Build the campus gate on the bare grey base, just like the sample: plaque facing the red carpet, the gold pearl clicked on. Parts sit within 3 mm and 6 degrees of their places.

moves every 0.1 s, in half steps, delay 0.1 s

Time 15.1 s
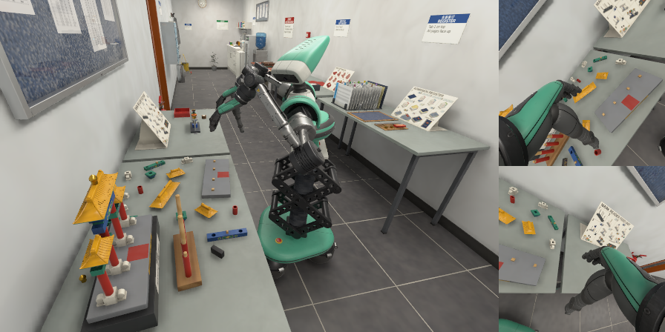C530 R476596566501600500402501517096t515488623i521606624m504606625r487607622l472604602e517557646 L482589482500600500599500483096t515512623i521394624m504394625r487393622l472396602e554594434

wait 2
Li501500500r500511501l500502501
Li502500500m501500500r500542494l502524507
Li502500500m502500500r502563467l506554496
Lr503549448l507560468
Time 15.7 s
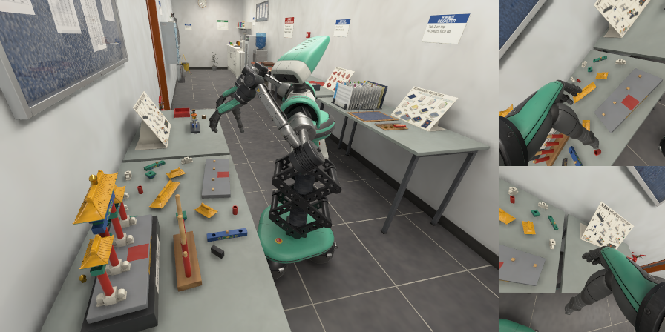C530 R476596566501600500402501517096t515488623i521606624m504606625r487607622l472604602e517557646 L482589482500600500599500483096t515512623i523395624m505394625r487425619l473413608e554594434

Ll505536455
Ll501509466
Ll500499485
Lr500499495
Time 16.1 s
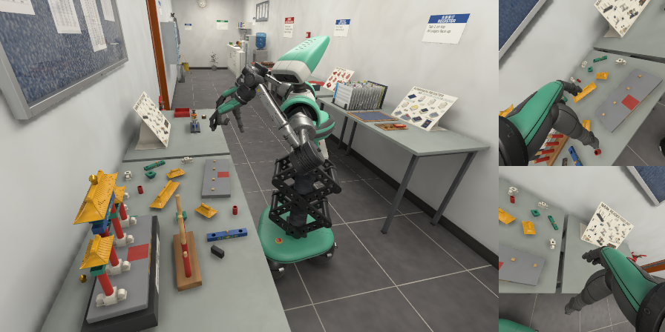C530 R476596566501600500402501517096t515488623i521606624m504606625r487607622l472604602e517557646 L482589482500600500599500483096t515512623i523394624m506394625r490461571l479462563e554594434

Ll500500497
Ri501500500r500489501l500498501
Ri502500500m501500500r500458494l502476507
Rm502500500r502437467l506446496
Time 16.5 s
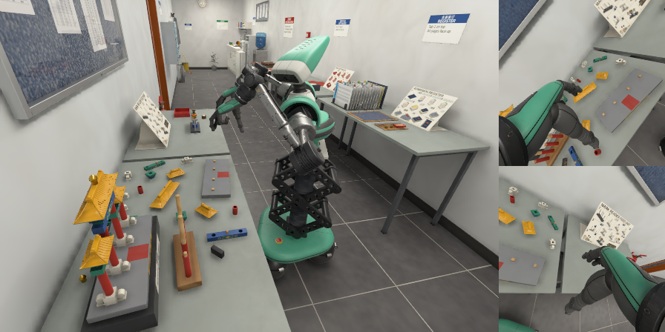C530 R476596566501600500402501517096t515488623i522605624m504606625r487598623l472602604e517557646 L482589482500600500599500483096t515512623i523394624m506394625r490460566l478461559e554594434

Rm502500500r503451448l507440468
Ri501500500l505464455
Rl501491466
Rl500501485
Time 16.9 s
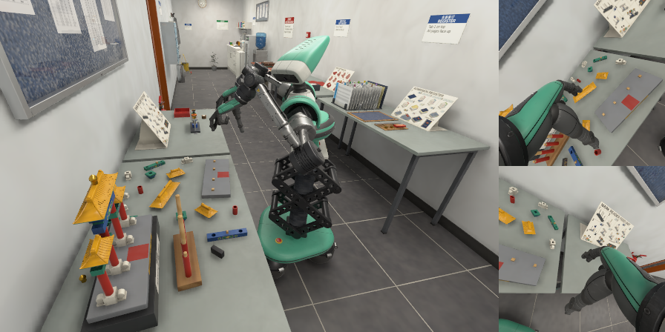C530 R476596567501600500402501517096t515488623i523605624m506606625r490539572l479537569e517557646 L482589482500600500599500483096t515512623i523394624m506394625r490460566l478461559e554594434

Rr500501495
Rl500500497
R502502496496500498500
R507506493491502493500e502502504
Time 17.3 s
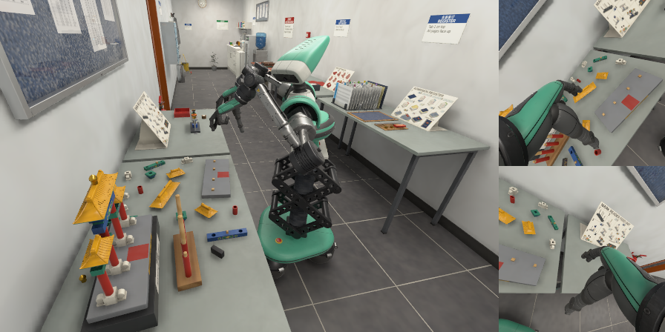C530 R476596566501600500402501517096t515488623i524605624m506606625r490540566l478539560e517557646 L482589482500600500599500483096t515512623i523394624m506394625r490460566l478461559e554594434

R513510489483504488500e503502506
R518512484476508483500e505504513
R525512477468510478500e504508515
R530512471463514473500e506510519
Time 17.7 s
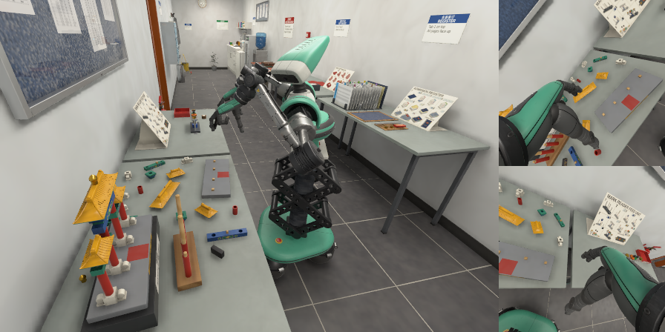C530 R479598564508599489402510520096t515488623i524605624m506606625r490540566l478539559e518557648 L482589482500600500599500483096t515512623i523394624m506394625r490460566l478461559e553594434

R536510468456518467500e507514523
R539502462450522460500e511510527 L500498500
R541490459443526453500e513514530
R543478457440532447500e514518534
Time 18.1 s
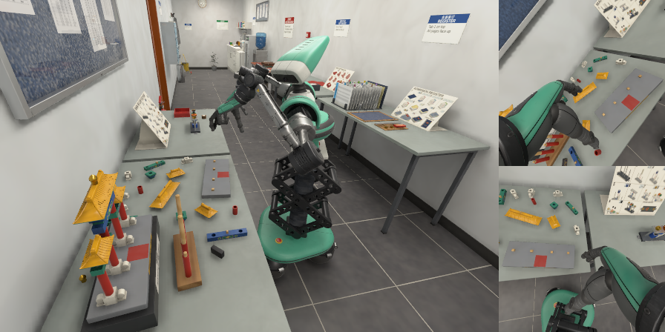C530 R487599554528584454413542524096t515488623i524605624m506606625r490540566l478539559e519560652 L481589482500600500599500483096t515512623i523394624m506394625r490460566l478461559e553594434

R541466457437540438500e516518534
R531444457434546430500e516518534
R520430464431550421500e520520539
R505416472429556415500e523522541
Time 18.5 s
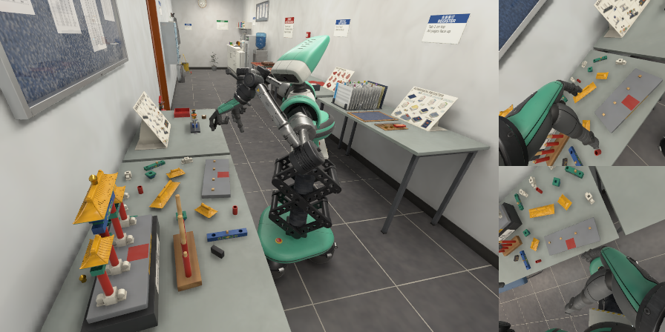C530 R495589544536539415448584516096t515488623i524605624m506606625r490540566l478539559e522562658 L482589482501600500599500483096t515512623i523394624m506394625r490460566l478461559e554594434

R486404486428560407500e524524537
R464396502428562397500e527528541
R441396523426562391500e530528540
R420406545425562384500e534526540
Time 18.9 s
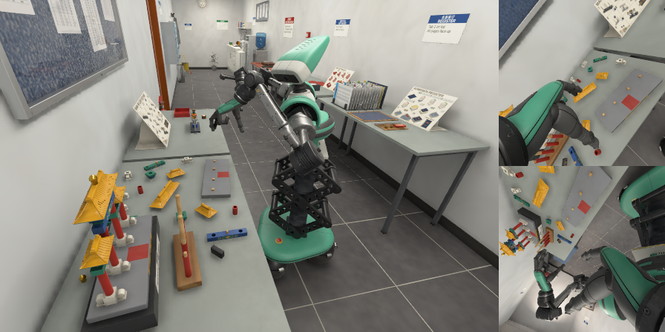C530 R489567541498477403511597477096t515488623i524605624m506606625r490540566l478539559e528567666 L482589482500600500599500483096t515512623i523394624m506394625r490460566l478461559e554594434

R401420567426562378500e536524538
R389442590424560374500e536528536
R382468609420560372500e538526535
R378496629418560374500
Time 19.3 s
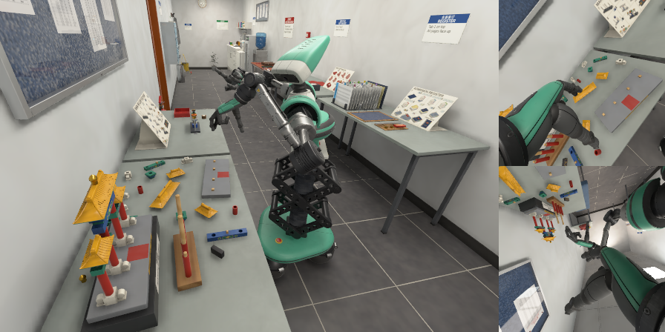C530 R467552557432464437551538423096t515488623i524605624m506606625r490540566l478539559e535571673 L482589482500600500599500483096t515512623i523394624m506394625r490460566l478461559e554594434

R382516647416564377500
R394538661417568383500
R416560663418570390500
R445578661422570396500
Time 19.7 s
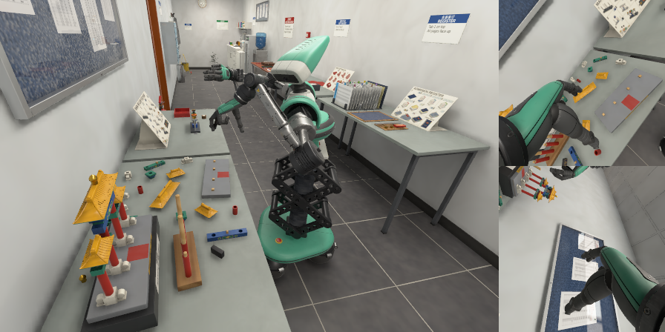C530 R443559589403516485507456411096t515488623i524605624m506606625r490540566l478539559e543574679 L482589482500600500599500483096t515512623i523394624m506394625r490460566l478461559e553594434

R472592650427568405500
R496588638437566416500
R512574624450564430500
R525556614465560441500
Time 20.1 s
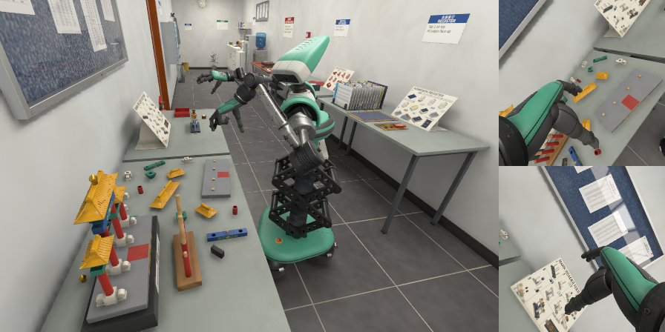C530 R439577617425566502443437447096t515488623i524605624m506606625r490540566l478539559e551577684 L482589482500600500599500483096t515512623i523394624m506394625r490460566l478461559e553594434

R536544601474556447500
R544538590478552451500
R549534576479548455500
R553530567483542460500
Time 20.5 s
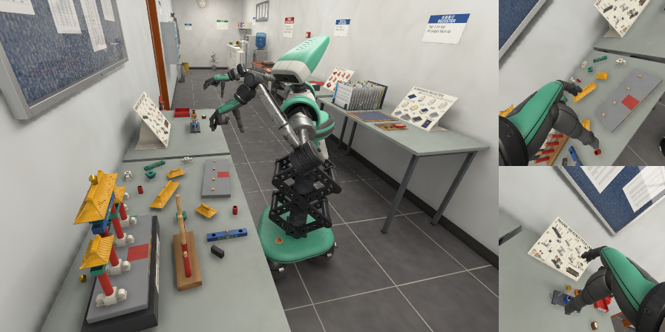C530 R447588638457590508410458490096t515488623i524605624m506606625r490540566l478539559e556577685 L482589482500600500599500483096t515512623i523394624m506394625r490460566l478461559e554594434

R554524555486536464500
R553520547488532468500
R550516538489528473500
R543512529493522475500
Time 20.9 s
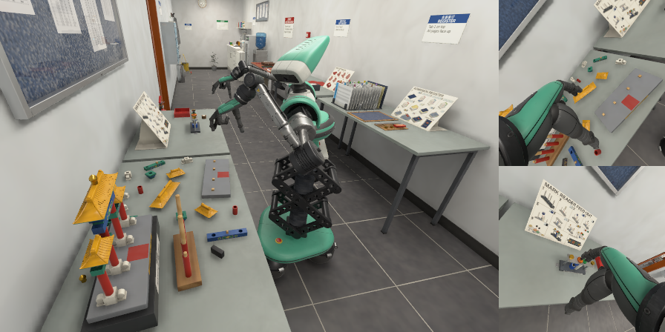C530 R460595650486599504403485521096t515488623i524605624m506606625r490540566l478539559e560577686 L482589482500600500599500483096t515512623i523394624m506394625r490460566l478461559e553594434

R536508522494518479500
R526504515496514485500
R519502510497510490500
hold
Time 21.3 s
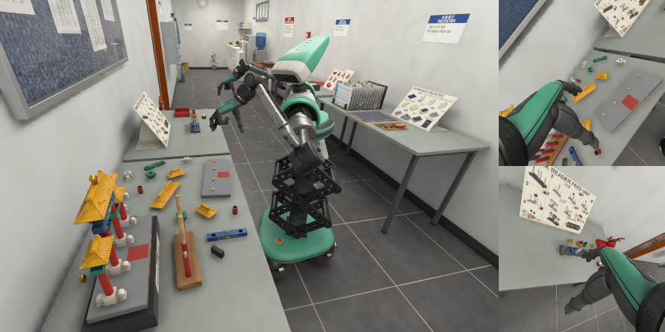C530 R468596654498600500406498533096t515488623i524605624m506606625r490540566l478539559e562577687 L482589482500600500599500483096t515512623i523394624m506394625r490460566l478461559e553594434

R504500502
hold
R500500500
hold
L498500502
L487512507500496500500
L464536518500488498500
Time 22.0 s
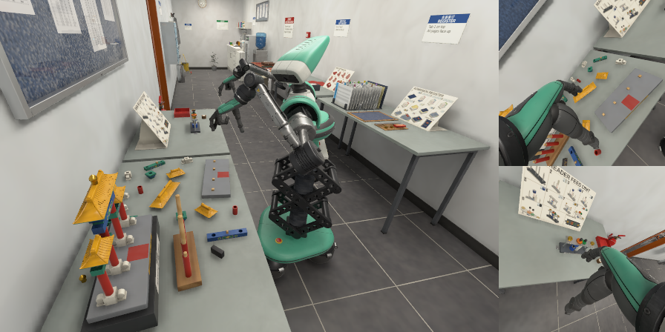C530 R469596654500600500406500534096t515488623i524605624m506606625r490540566l478539559e562577687 L482589482500600500599500483096t515512623i523394624m506394625r490460566l478461559e553594434

L438568531498482498500
L422600543498478500500
L423626553498480502500
L438642561498484504500
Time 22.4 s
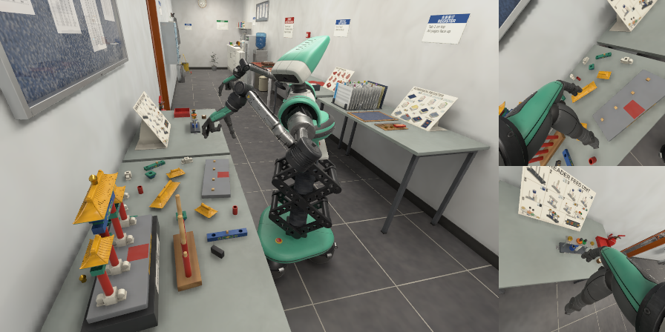C530 R469596654500600500406500534096t515488623i524605624m506606625r490540566l478539559e562577687 L471601488502600499600498494096t515512623i523394624m506394625r490460566l478461559e549591434

L460642562
L483626556502498504500
L499596544
L505558527504500502500
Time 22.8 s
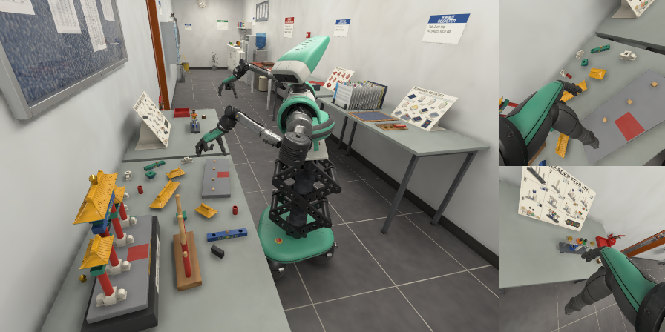C530 R468597654500600500406500534096t515488623i524605624m506606625r490540566l478539559e562577687 L462629500501600498600499501096t515512623i523394624m506394625r490460566l478461559e541586435

L503524510
hold
hold
hold
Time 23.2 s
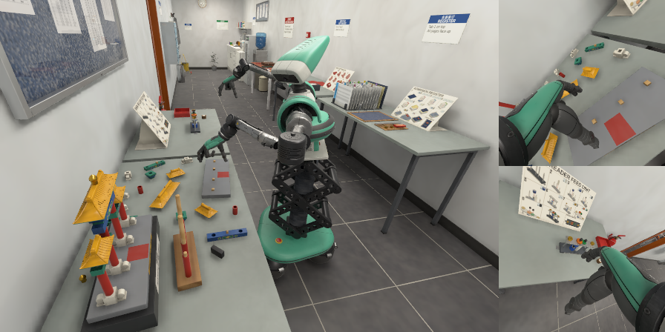C530 R469596654500600500406500534096t515488623i524605624m506606625r490540566l478539559e562577687 L462636503500600500600500501096t515512623i523394624m506394625r490460566l478461559e540586436

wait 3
L500498498e504508500
Le504506500
L500500498e504504500
Le502500500
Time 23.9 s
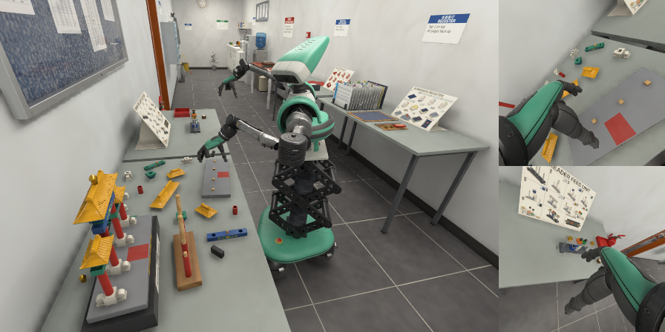C530 R469597654500600500406500534096t515488623i524605624m506606625r490540566l478539559e562577687 L463637503500600500600500501096t515512623i523394624m506394625r490460566l478461559e540587436

L502500498e502502500
Le502504500
Le502504502
L500500498e502506502
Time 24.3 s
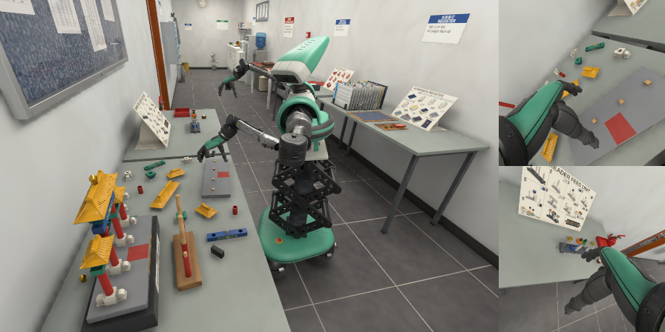C530 R469596654500600500406500534096t515488623i524605624m506606625r490540566l478539559e562577687 L463636503500600500600500501096t515512623i523394624m506394625r490460566l478461559e541588436

Le502604514
Le502610516
hold
hold
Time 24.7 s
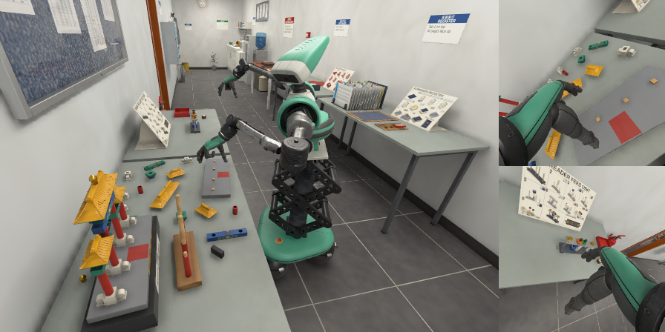C530 R468596654500600500406500534096t515488623i524605624m506606625r490540566l478539559e562576687 L463636499500600500600500503096t515512623i523394624m506394625r490460566l478461559e543593436

hold
hold
L484502516500512500500t500499500i500505501m500502500e479490504
L466504532500524500500t500493501i500510501m500507500e463504510
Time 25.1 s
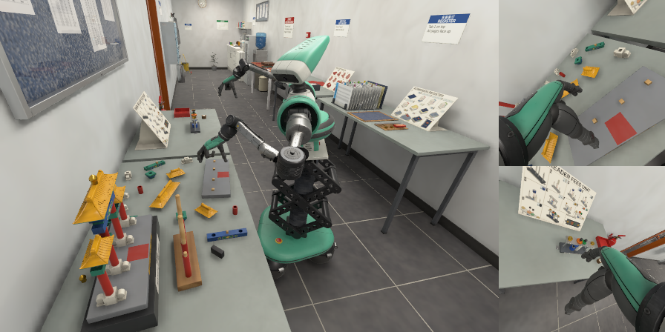C530 R468597654500600500406500534096t515488623i524605624m506606625r490540566l478539559e562576687 L462637503500600500600500500096t515512623i523394624m506394625r490460566l478461559e541602438

L453506543500530500500t500489501i500514501m500512500e451540526
L448508550500534500500t500486501i501512500m500512500
L445510554500538500500t500488500i501511500m500512500
L447510554500538500500t500488500i500511500m500512500
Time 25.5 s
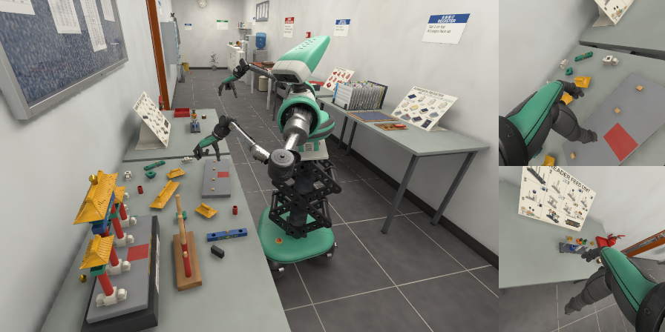C530 R469596654500600500406500534096t515488623i524605624m506606625r490540566l478539559e562576687 L454638511501600500598499480078t515501624i523410626m506406625r490460566l478461559e532608443

L447508554502538500500t500488500i500505500m500512500
L448508552502538502500t500495500i500505500m500505500
L446508552502538502500t500496500i500504500m500505500
L446508552500536502500t500501500i500501500m500501500
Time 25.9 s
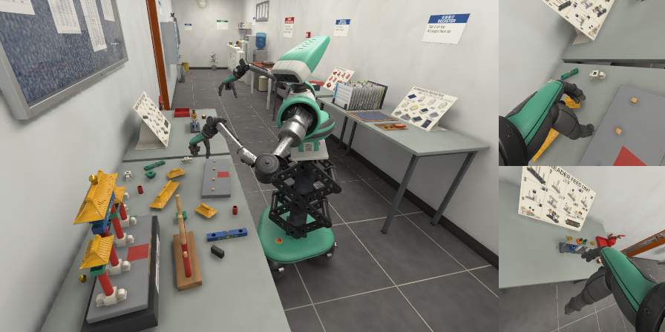C530 R469596654500600500406500534096t515488623i524605624m506606625r490540566l478539559e562576687 L444640523501600499589499454053t515487624i524419626m506419625r490460566l478461559e520617453

L448508552500536500500t500492499i500503499m500505499r500500499
L448508550502536500500t500499500i500501500m500501500r499500500
L448510550502538500500t500495500i500503500m500503500r499500500
L448512550502538500500t500501500i500499500m501499500r500500501
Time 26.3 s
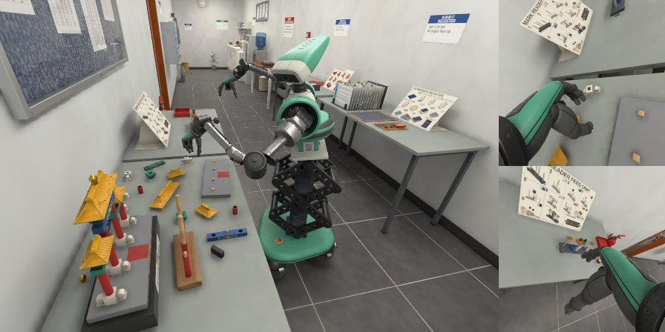C530 R469596654500600500406500534096t515488623i524605624m506606625r490540566l478539559e562576687 L433642534501600499574498433045t515483624i524423625m506423625r490460566l478461559e510620465

L448516550500536500500t500501500i500499500
L450520548500536502500m500499500
L457528543502532502500
L466536534502526500500
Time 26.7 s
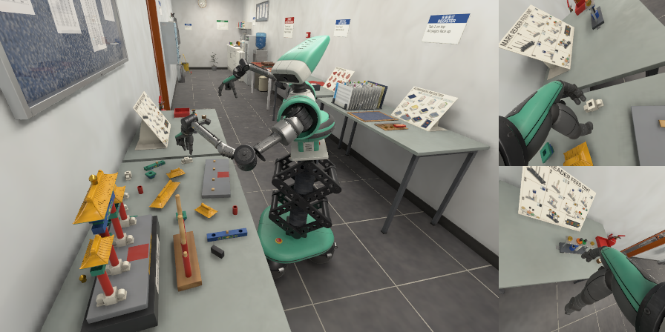C530 R469596654500600500406500534096t515488623i524605624m506606625r490540566l478539559e562576687 L422645544501600498554498416047t515484624i524422625m507422625r490460566l478461559e500619479

L478536520502514500500
L489532507
L498520500500500502500
L500508500
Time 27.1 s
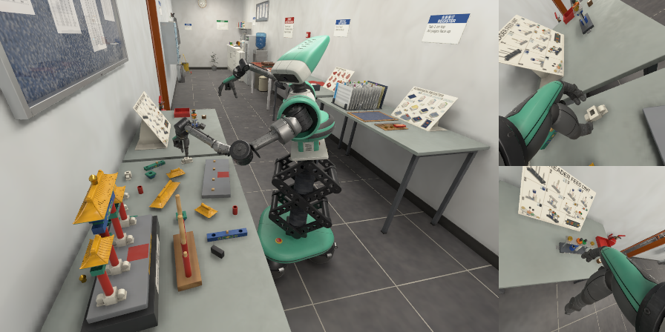C530 R468597654500600500406500534096t515488623i524605624m506606625r490540566l478539559e562576687 L417652549501600499543499410047t515484624i524422625m506422625r490460566l478461559e496618487

L500500500
hold
L500500500
L502508502
L505518507502500500500
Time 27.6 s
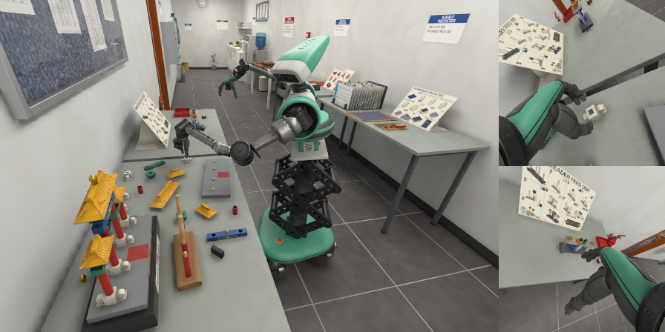C530 R469597654500600500406500534096t515488623i524605624m506606625r490540566l478539559e562576687 L417653550500600499543499410047t515484624i524422625m506422625r490460566l478461559e497619487

L505528507
L502530504
L500528500
L500524500t500498500i500502500m500502500
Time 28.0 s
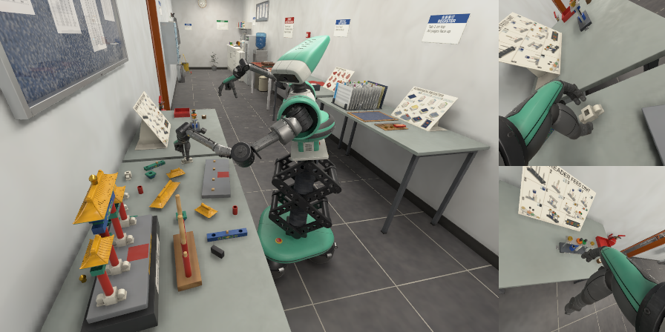C530 R469597654500600500406500534096t515488623i524605624m506606625r490540566l478539559e562576687 L418658551500600499543499410047t515484624i524422625m506422625r490460566l478461559e498621488

L500518500t500497500i500501500m500501500
L500512500t500491499i500504499m500503499r500500498l501499499
Lt500499500i500501500m501500500r500500499l501500500
Lt500494500i500504500m500503500
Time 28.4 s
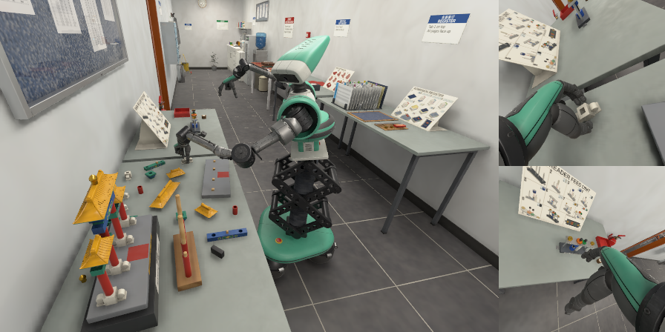C530 R469596654500600500406500534096t515488623i524605624m506606625r490540566l478539559e562576687 L418662551500600500543499410041t515480624i524424625m506424625r490460566l478461559e498622488

Lt500501501i500500501m500500501r500500501l500500501
Lt500495500i500506500m500506500
Lt500491500i500510500m500511500
Lt500490500i500513500m500512500
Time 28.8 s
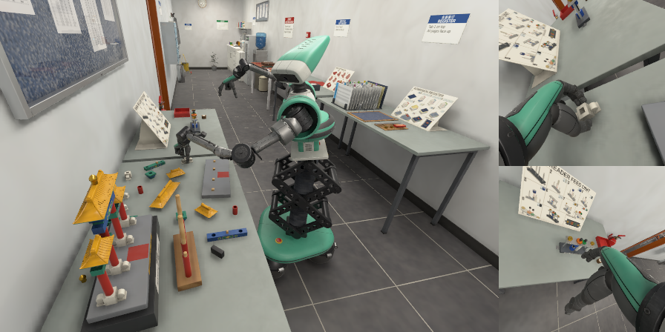C530 R469596654500600500406500534096t515488623i524605624m506606625r490540566l478539559e562576687 L418662551500600500543499410035t515477624i524427626m506426625r490460566l479461560e498622488

Lt500498500i500501500m500501500
L502500500t501492497i499502498m500501498r500500498l500500498
Lt502484494i498505497m499504497r500500497
Lt502482494i499508497m499507497r500500497l501500497
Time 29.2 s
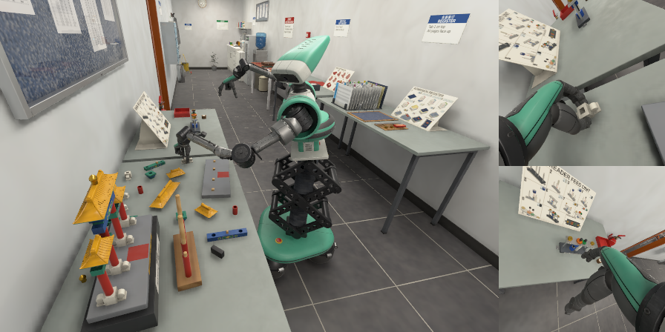C530 R469596654500600500406500534096t515488623i524605624m506606625r490540566l478539559e562576687 L418662551500600500543499410025t515473625i524433626m507432625r490460566l479461559e498622488

Li499510498m500508498r500500497
Lt501485496r500500497l501499497
Lr500500497
Lm499508497r500500497l500500498
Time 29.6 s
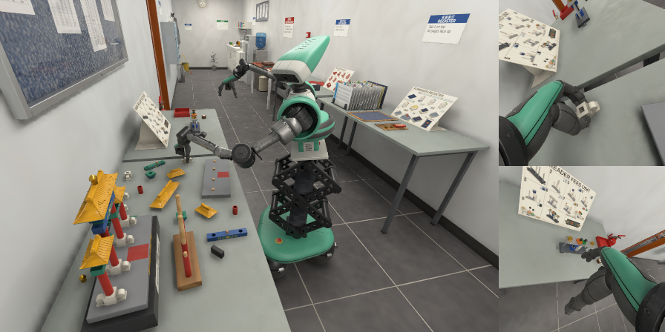C530 R469596654500600500406500534096t515488623i524605624m506606625r490540566l478539559e562576687 L418662551500600500543499410023t515471624i524433625m507433625r490460562l479461556e498622488

Lt501484495m499507497r500499497l500500498
L500496500
L506478499r500499498l500499498
L514454498
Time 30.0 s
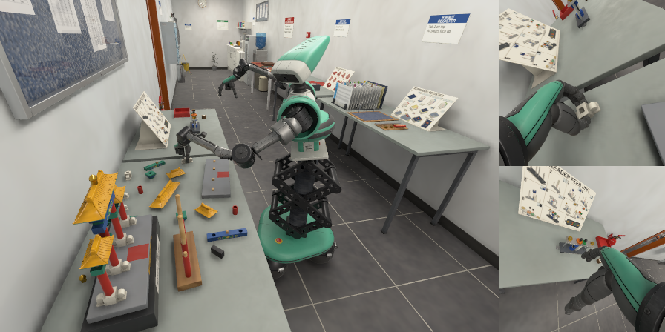C530 R469597654500600500406500534096t515488623i524605624m506606625r490540566l478539559e562576687 L418662551500600500543499410023t515471624i524433625m506433625r490460559l479460553e498622488

L541444493502510500500
L570446488502520500500r499499499l500499499
L596458485500526500500
L607466482500528500500e538506432
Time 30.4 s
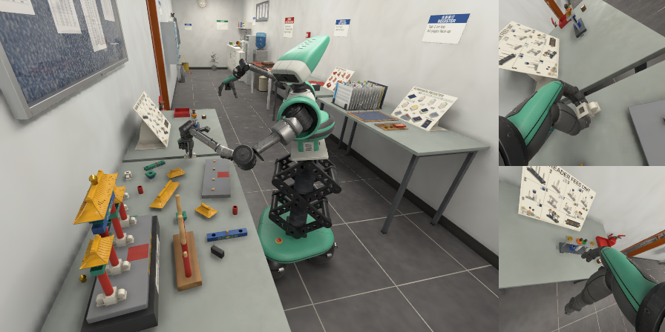C530 R468597654500600500406500534096t515488623i524605624m506606625r490540566l478539559e562576687 L423654550500600500539500408023t515471624i524433625m506433625r490459557l478459552e501622482

L611476481502528498500r500498499
L607484482502528498500
L592500487500524496500
L574516489500520496500
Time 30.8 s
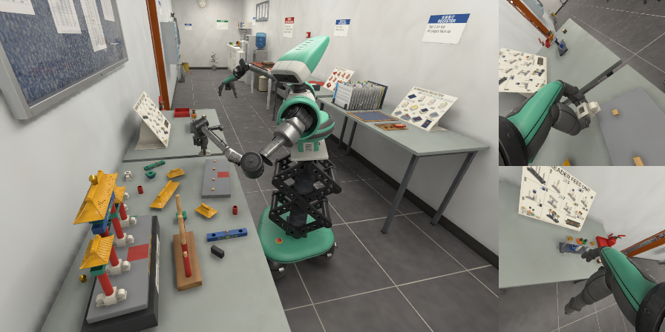C530 R469596654500600500406500534096t515488623i524605624m506606625r490540566l478539559e562577687 L447647546499600502519502402023t515471624i524433625m506433625r490457556l478458551e509624468

L545528493
L523530497
L506522499
hold
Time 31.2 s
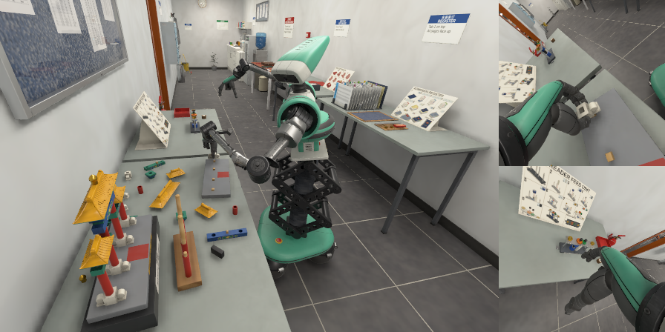C530 R469596654500600500406500534096t515488623i524605624m506606625r490540566l478539559e562577687 L458651544500600502510502401023t515471624i524433625m506433625r490457556l478458551e515625463

hold
hold
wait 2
L502502502
L502506502
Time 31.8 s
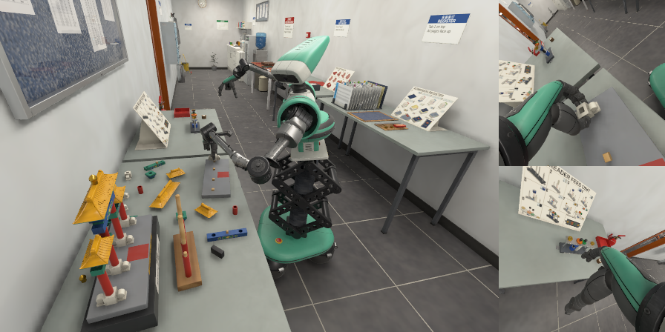C530 R469596654500600500406500534096t515488623i524605624m506606625r490540566l478539559e562577687 L458653544501600502510502401023t515471624i524433625m506433625r490457556l478458551e516625463

L502510500500502500500
L500510500
L502510500
L502510500
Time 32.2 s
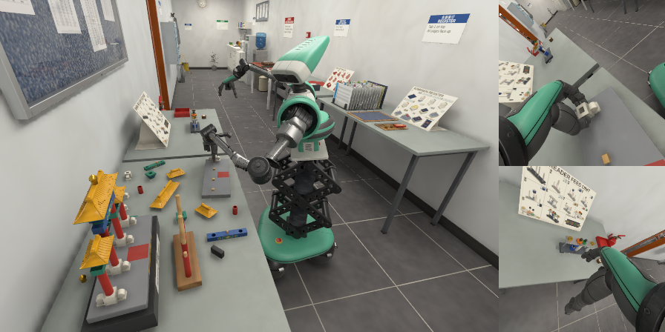C530 R469596654500600500406500534096t515488623i524605624m506606625r490540566l478539559e562577687 L458654544501600502509502400023t515471624i524433625m506433625r490457556l478458551e516626463

L500510498
L500510500
L500506500
hold
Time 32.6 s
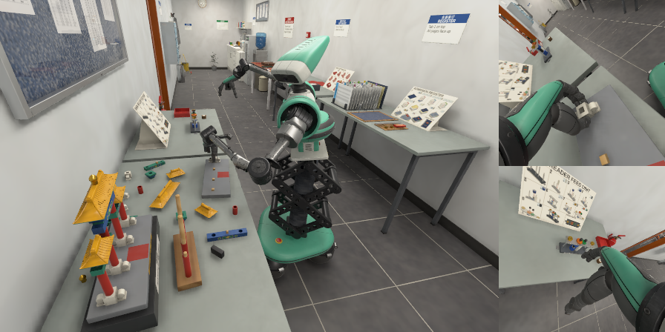C530 R469596654500600500406500534096t515488623i524605624m506606625r490540566l478539559e562577687 L458657544501600502509502400023t515471624i524433625m506433625r490457556l478458551e516626463

hold
Lt501491498i499505499m500504499
Lt500499500i500501500m500501500
Lt500501500i500499500m500499500
Lt500501500i500498500m500498500
L500502500t500502500i500498500m500498500
Li500498500m500498500
Lm500499500
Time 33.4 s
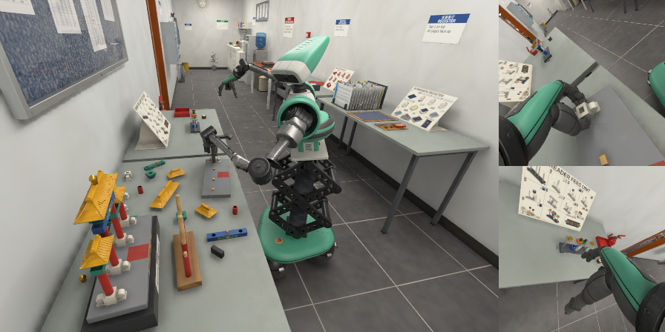C530 R469596654500600500406500534096t515488623i524605624m506606625r490540566l478539559e562577687 L458657544501600502509502400028t514474624i524431626m506430625r490457556l478458551e516627463

Lt500502500r500502503l500501503
L500490500t501506500i500496500m500497500r500501503
L500470500i500495500m500496500r500502506l501502506
L497456492m500496500r500501504
